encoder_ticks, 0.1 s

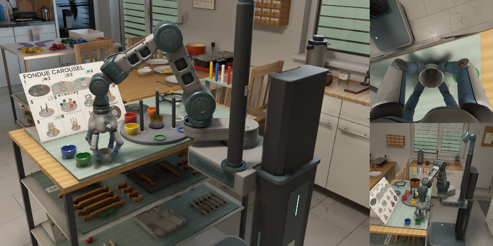R joints -54 -3 17 114 0 48 28, 345 433 49, 0 0 -100, 87 49 0, 53, tips 0 -36 158, 36 0 158, 0 37 158, -36 0 158. Torso joints 588. Base. Camera -762 990 673, 70 -60 -39, -65 -76 1
1428,2013,2245,3347,2045,2598,2367,53,0,-36,158,36,0,158,0,37,158,-36,0,158,588,0,0,2048

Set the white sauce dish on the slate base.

1428,2013,2245,3347,2045,2597,2367,38,0,-24,153,18,0,151,0,17,150,-18,0,150,588,0,0,2048
